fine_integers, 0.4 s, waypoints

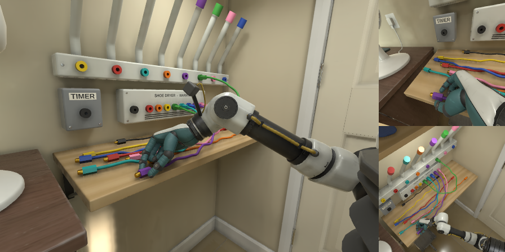R 500 -205 794, 20 66 -73, 95 -32 -3, 11, tips 15 28 124, 15 65 125, 6 43 74, -10 41 66, -21 39 59. Base. Camera 258 113 979, 40 -90 -20, -91 -41 3
50005,-20529,79378,-20933,-14723,-8028,1113,1545,2815,12433,1525,6529,12491,629,4325,7407,-967,4056,6580,-2146,3917,5937,0,0,0

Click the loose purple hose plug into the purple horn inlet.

49928,-20589,79258,-20959,-14698,-7969,478,1545,3314,12432,1531,6233,12492,619,4347,7375,-974,4071,6496,-2115,3915,5956,35,59,-2
